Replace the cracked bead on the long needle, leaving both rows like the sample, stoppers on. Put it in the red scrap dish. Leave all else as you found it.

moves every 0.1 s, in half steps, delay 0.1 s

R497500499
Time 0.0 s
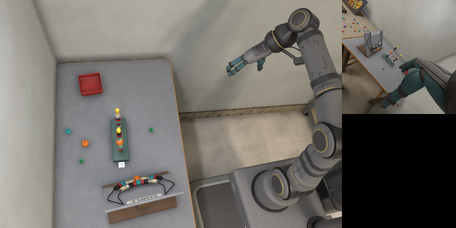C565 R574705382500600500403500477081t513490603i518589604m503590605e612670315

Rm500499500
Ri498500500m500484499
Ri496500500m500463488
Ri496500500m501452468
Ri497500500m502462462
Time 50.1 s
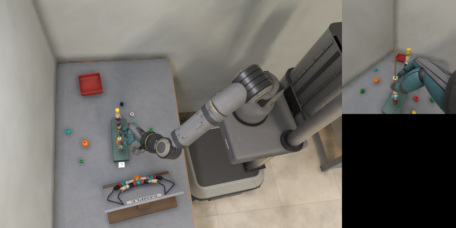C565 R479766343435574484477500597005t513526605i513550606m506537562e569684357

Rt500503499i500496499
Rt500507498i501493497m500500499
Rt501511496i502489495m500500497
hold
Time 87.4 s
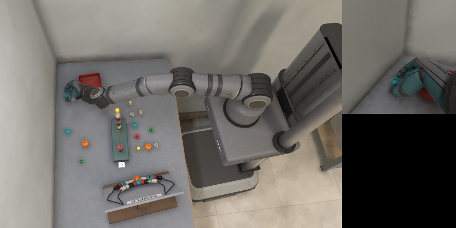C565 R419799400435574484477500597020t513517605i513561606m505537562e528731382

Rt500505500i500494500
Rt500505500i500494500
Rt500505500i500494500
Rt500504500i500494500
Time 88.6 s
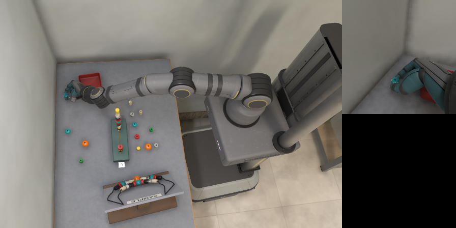C565 R419799400435574484476500597007t513524604i513551605m505537560e528730383

R519422510500500498500
R543412528501500494500m500500497
R567420543503500490500e539380509
R588440556504500486500e547384510
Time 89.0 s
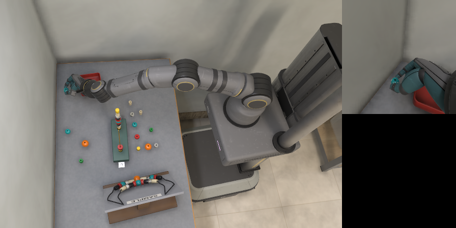C565 R424785402436575484476500597007t513524605i513551605m505537556e532712384

R593464558504500484500m500500498
R580502553
R560534538501500492500
R534550520m500501498
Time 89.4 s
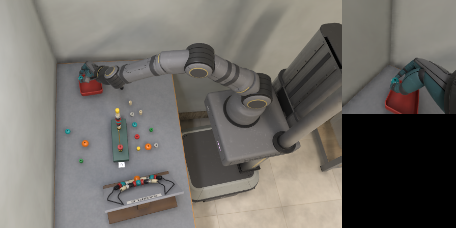C565 R439780412442580486476500597007t513524605i513551605m505537554e538700385

R517544510
R505528505500502498500
hold
hold
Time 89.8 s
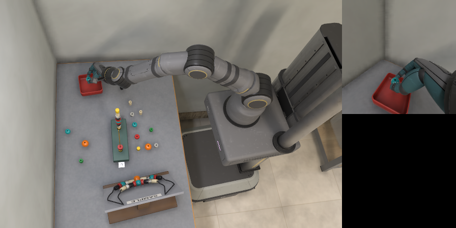C565 R442787414443581486477500597008t513524605i513551605m505538552e537702384

hold
R500510500
R500522500
R500538500
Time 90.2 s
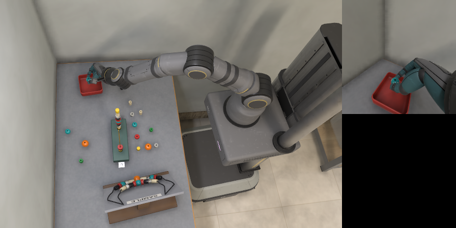C565 R442788414443581486477500597008t513524605i513551605m505538552e536703384

R500546500
R500544500
R500534500
R500520500
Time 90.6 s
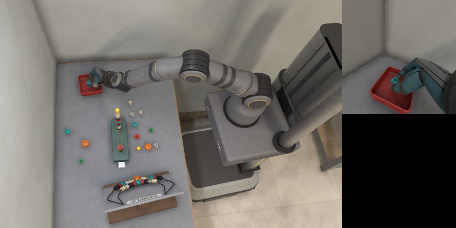C565 R442796414443581486477500597008t513524605i513551605m505538552e534708383

hold
hold
hold
R500504502t501509498i501491498
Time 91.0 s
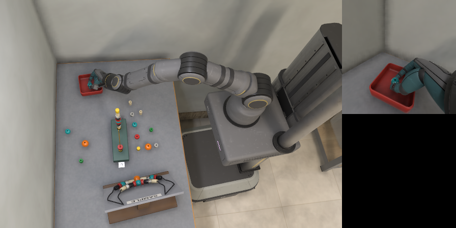C565 R442798414443581486477500597008t513524605i513551605m505538552e533708383

R500508502t500503499i500497499
Rt500499500i500501500
Rt500498500
Rt500498500i500502500
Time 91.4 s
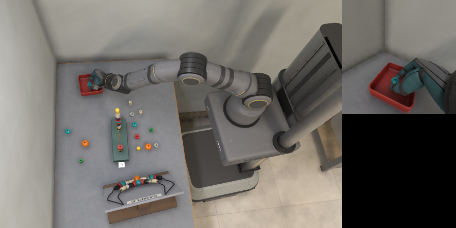C565 R442798414443581486477500597010t513522605i513552606m505538552e533709383

Rt500498500i500503500
R500494500t499494500i499508500m500500501
R500484500t499491500i500512500m500500502
R500460500i500511499m500499506
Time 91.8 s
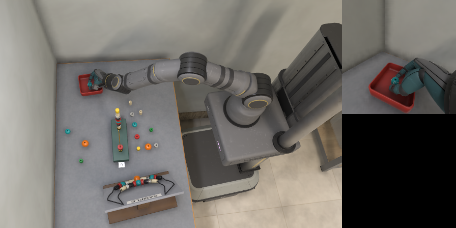C565 R442798414443581486477500597018t513518605i513558606m505538553e533708383

R500440500t500498500i500504500m500500505
R502428500t500502500m500500505
R502428500i500498500m500500505
R500442500
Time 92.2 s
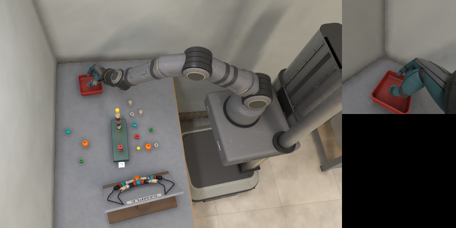C565 R442787414443581486477500597021t513516605i513563606m505537559e537701384

R500460500m500499503
R500480500
hold
hold
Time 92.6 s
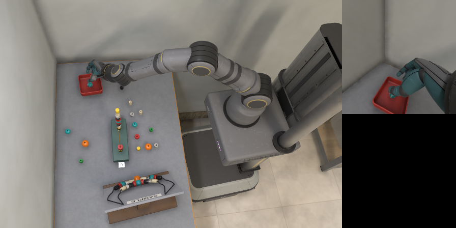C565 R442781414443581486477500597020t513517605i513562605m505537562e539698385

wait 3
R496500498500496500500
R480506479498484502500
R453516445496462501500
R428526404494436503500e474544499
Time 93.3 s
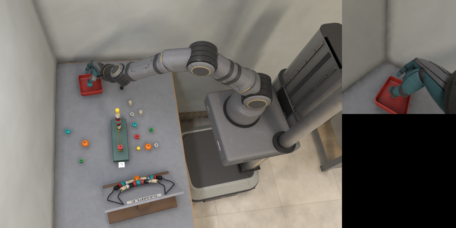C565 R439782410444580481469501595020t513517605i513562605m505537562e538700385

R416532366491412505500
R427534345491396507500
R450534340491392509500e469578506
R474528358493400511500
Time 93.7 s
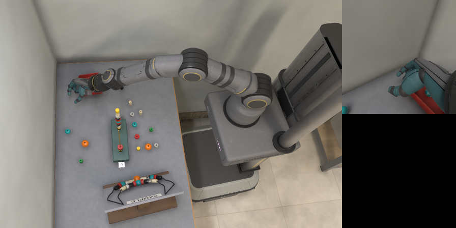C565 R427789384462577450423503563020t513517605i513562605m505537562e532711386

R492520386494420511500
R503512428495446507500
R505506464498472504500
R504502488498488502500
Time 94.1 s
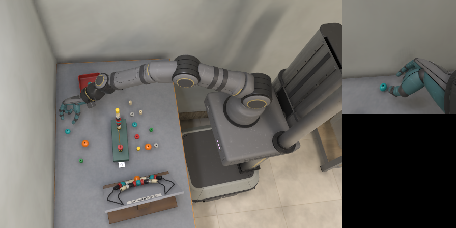C565 R427791368480575436405500530020t513517605i513562605m505537562e530720386

hold
hold
hold
R499502494
R498510484
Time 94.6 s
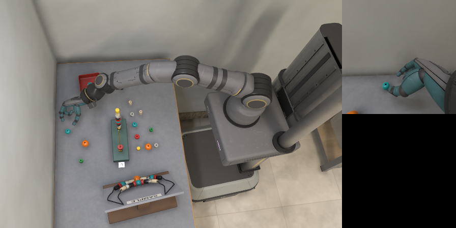C565 R427792368481574436404500528020t513517605i513562605m505537562e530720387

R496522469
R495534463
R494536469
R496532481
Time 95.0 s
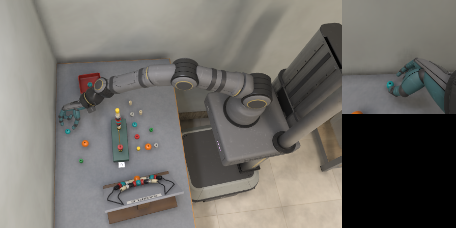C565 R426795364481574436404500528020t513517605i513562605m505537562e529723385

R499518494
hold
R500500500
hold
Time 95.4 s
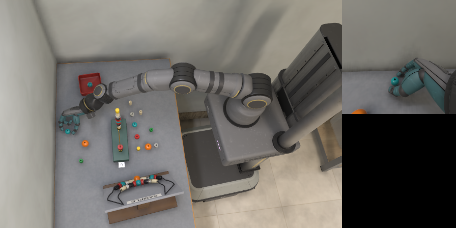C565 R426799361481574436404500528020t513517605i513562605m505537562e528727384

hold
Rt500505500i500496500
hold
Rt500505500i500496500
Rt500505500i500496500
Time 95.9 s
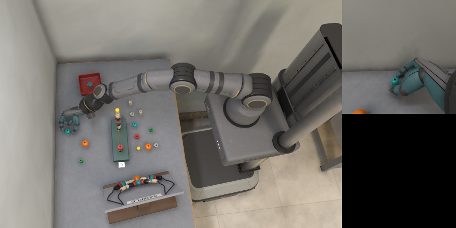C565 R426799361481574436404500528015t513520605i513559605m505536562e528727384

Rt500505500i500496500
Ri500496500
Rt500505500i500496500
Rt500503500
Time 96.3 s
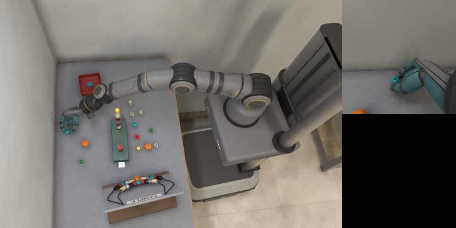C565 R426799361481574436404500528008t513525605i513555605m505536562e528727384

Rt500504499i500497499
Rt500508497i501493497m500500498
Rt501511496i502490496m500500497
hold
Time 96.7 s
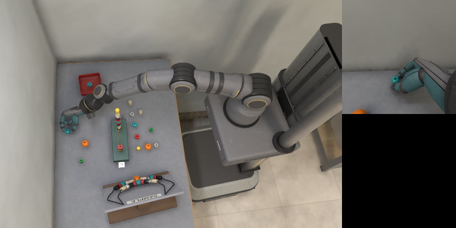C565 R426799361481574436404500528006t513527604i513554605m505537561e528727384

R500494500i501490498m500500497
R500484500m500500497
R500464500
R502438500
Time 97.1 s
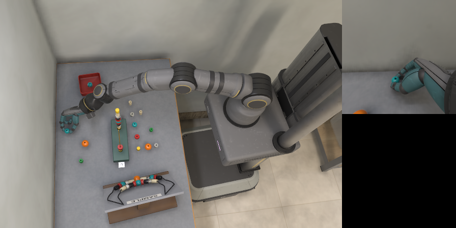C565 R426798361481574436404500528006t513527604i513554605m505537558e528726384

R508416503m500500497
R518398504
R527390508
R533386508m500500498
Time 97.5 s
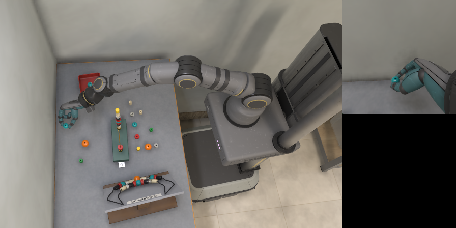C565 R428781362481574436404500528006t513527604i513554605m506537555e532711384

R535392509
R535402509
R529422508m500501499
R520444505
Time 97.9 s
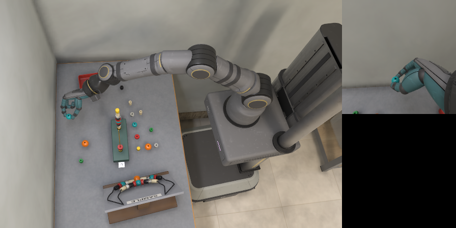C565 R434765363481574436404500529006t513527604i513554605m506537553e538700383

R512468502
hold
R502494502
hold
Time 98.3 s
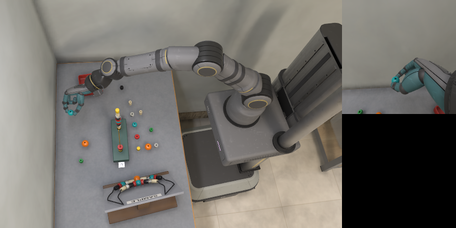C565 R436759363481574436404500528006t513527604i513554605m506538553e542694383

hold
hold
R497492492500504502500
R496484481499510504500e509490481
R496470465497520506500
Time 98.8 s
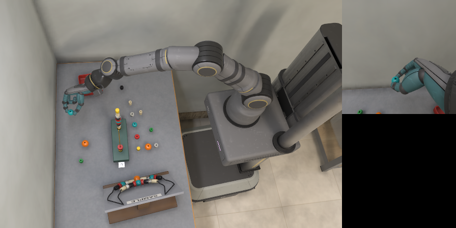C565 R436759363481574436404500529006t513527604i513554605m506538553e542694382

R498460455495526507500
R503452448493532509500t500509498i502489497
R511450445493536509500
R523452447493540507500e541462481
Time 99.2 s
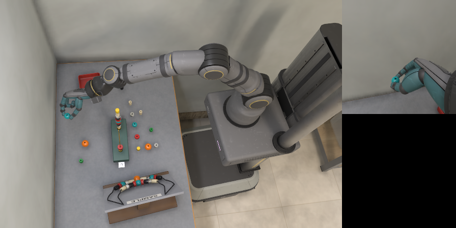C565 R435752355466571438410496544006t513527604i513554605m506538553e547688376

R533452448493542505500e544462488
R546458456492542503500e546462490
R555462461494542501500
R567464466494542499500
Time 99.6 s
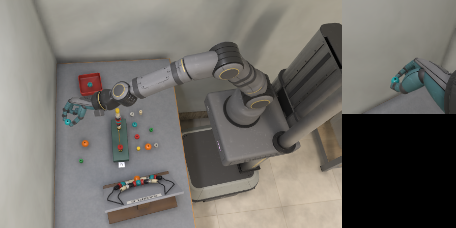C565 R439744348451567444422496563007t512526605i513553605m506538553e553683374

R576464473496542498500
R587468481497542494500
R595474486499540492500
R602482493499540490500
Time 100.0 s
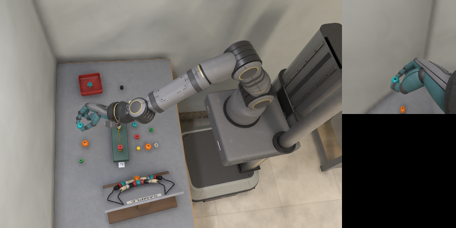C565 R454737342438566458443499582007t512526605i513553605m506538553e565676371

R603490497501538490500
R602496503503536490500
R596500506504530488500
R584506509505526491500
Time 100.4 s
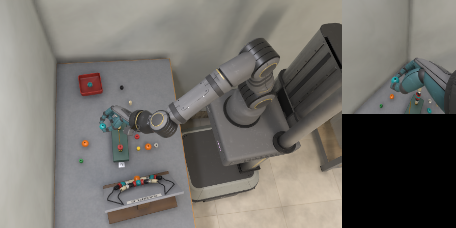C565 R472735342434570473463501593007t512526605i513553605m506538553e574672372

R569510509505520491500
R551514509505516493500
R535512509503512494500
R520506505
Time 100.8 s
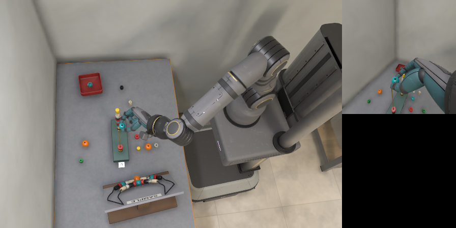C565 R484737344434574483475500597007t512526605i513553605m506538553e578671372

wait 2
R498500502
hold
Rt501511497i501491497
hold
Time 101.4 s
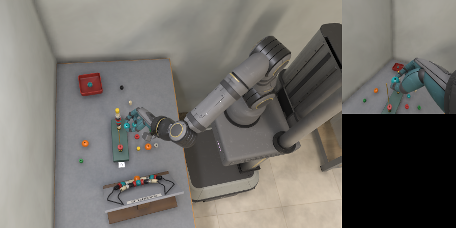C565 R486738344435574485477500597007t512526605i513553605m506538553e578671372

R494500501
R488500498
R476500497
R467498494
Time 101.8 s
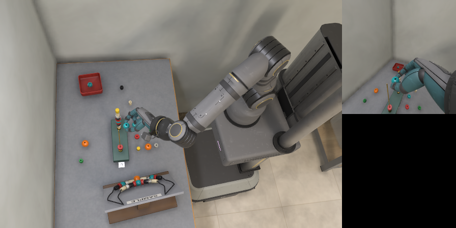C565 R485738344435574485477500597007t512527605i513554605m506538553e578671372

R465500493
R472506494
R484508498
hold
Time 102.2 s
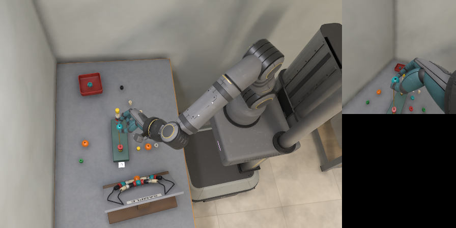C565 R479738343435574485477500597006t512527605i513554605m506538553e573673370

hold
hold
R498508500
R498516498
R498522498
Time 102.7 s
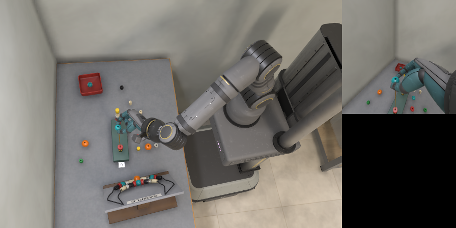C565 R479739343435574485477500597006t512527605i513554605m506538553e573673370

R500522500
R500534502
R500550502
R500568502
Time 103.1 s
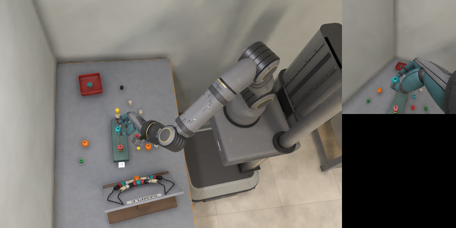C565 R479745343435574485477500597006t512527605i513554605m506538553e570675368

R500580502
R500588502
R498592500
R498592500
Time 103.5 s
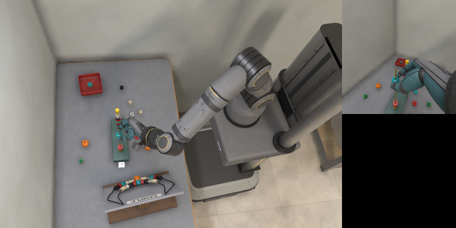C565 R479759343435574485477500597006t512527605i513554605m506538553e564679364

R500592502
R500590502
R500586502
R500570502
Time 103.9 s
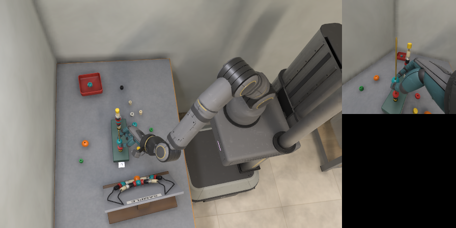C565 R479775342435574485477500597006t512527605i513554605m506538553e556685359

R500550502
R500526502
hold
hold
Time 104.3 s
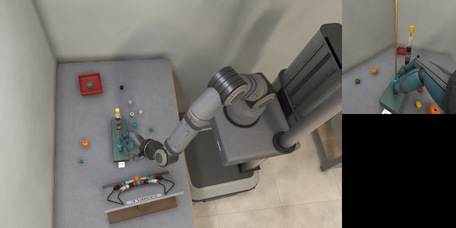C565 R479783343435574485477500597006t512527605i513554605m506538553e553689357

hold
R498500500t501508498i501493498
Rt500503499i500497499
Rt500499500i500501500
Rt500498500i500501500
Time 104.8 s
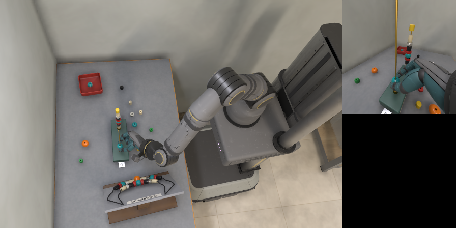C565 R479783342435574485477500597007t512526605i513554605m506538553e553689357

Rt500498500i500502500
R502500502t500498500i500502500
R511496506t500493500i500506500m500500501
R529490508m500499505
R559484514i500503500m500498506
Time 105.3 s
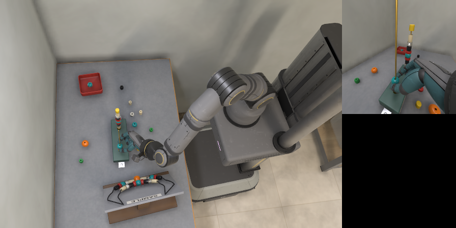C565 R480783343435574485477500597014t512521605i513559605m506538553e554688357

R586482519500504500500i500501500m500499506
R610492526500510500500t501499500m500500505
R624504526500516500500m500501504
R630518527500520498500
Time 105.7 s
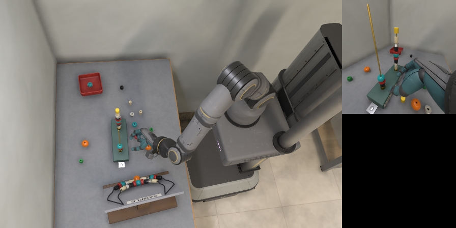C565 R492781346434574486478500598018t512518605i513561605m506536559e560683359

R628522525500520498500
R608530522500518498500
R585538517500516500500
R549544512
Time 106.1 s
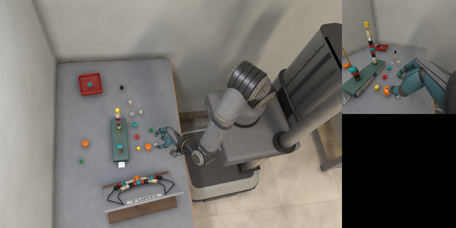C565 R516785350433574493490500600019t513518605i513561605m506537562e564681356

R521540507
R502526502
R498512502
hold
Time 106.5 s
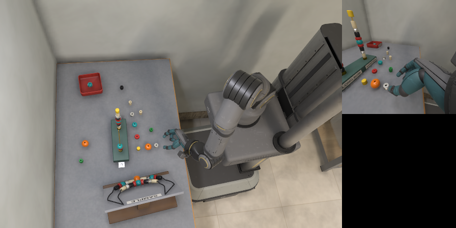C565 R520791351433574496494500600019t513518605i513561605m506537562e562685352

hold
R490504501
R480510499
R466524498
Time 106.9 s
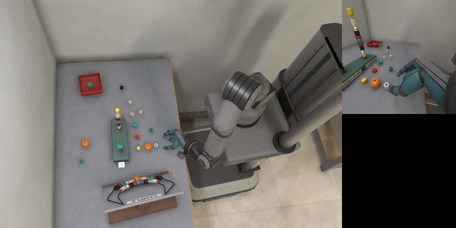C565 R520792351433574496494500600019t513518605i513561605m506537562e562685352

R460534497
R466538498
R478532499
R490518501
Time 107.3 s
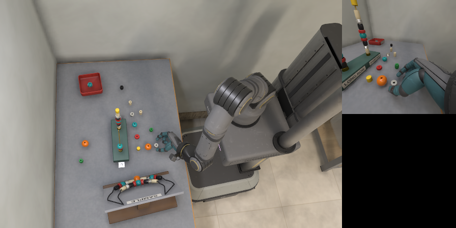C565 R513798351433574496494500600019t513518605i513561605m506537562e556691349

hold
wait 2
Rt500506500i500495500
R500500500
Ri500495500
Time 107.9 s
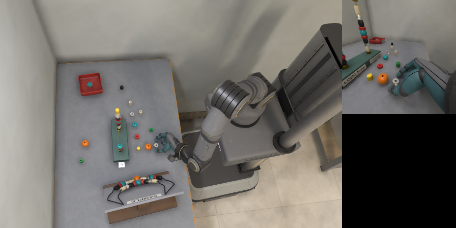C565 R513799351433574496494500600016t513520605i513559605m506537562e556692349

Rt500505500i500495500
Rt499504500i500495500
Rt500504500i501495500
Rt500505500i501495500
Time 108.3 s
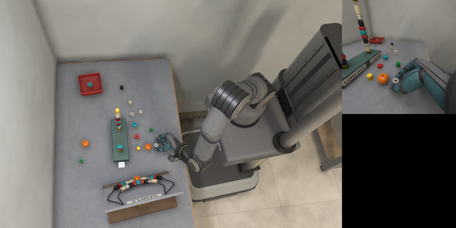C565 R513799350433574496494500600007t513525605i513553605m506537562e556692349

Rt500502499i500498499
Rt500506498i500494498m500500499
Rt501510497i501491497m500500497
R500492502t501511497i502490497
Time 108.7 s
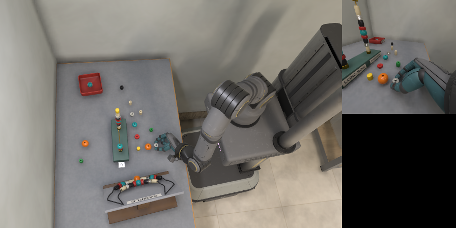C565 R513799350433574496494500600005t513527604i513552605m506537562e556692349

R500480502t501511497i502490497m500500497
R498456502i502490497m500500497
R494428499
R484402498500498500500m500500497
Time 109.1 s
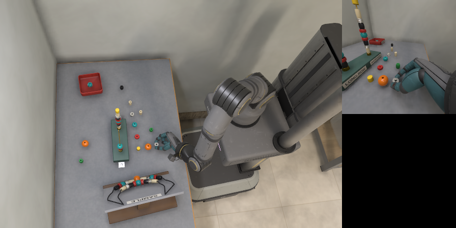C565 R513795351433574496494500600004t513527604i514551605m506537558e559687352

R472386496500494500500
R460380495500490500500
R453378492500488500500m500500498
R447380491500488500500
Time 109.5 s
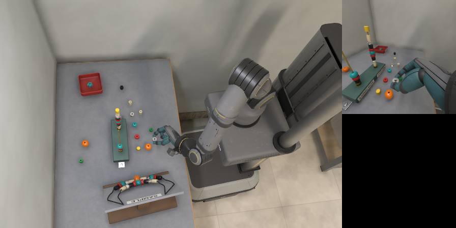C565 R508775350434574493490500599004t513527604i514551605m506537556e570676363

R447380491500490500500
R447380491502488500500m500501498
R447380491502488500500
R439386488500488500500
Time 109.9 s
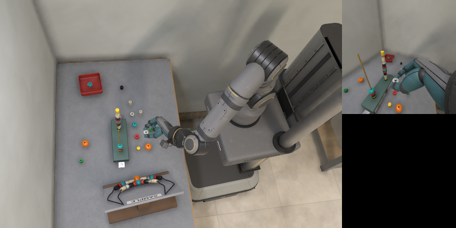C565 R500757348434575489484500599004t513527604i514551605m506537554e578672370

R427398487500490500500
R419422484500492502500
R415454483
R429488485
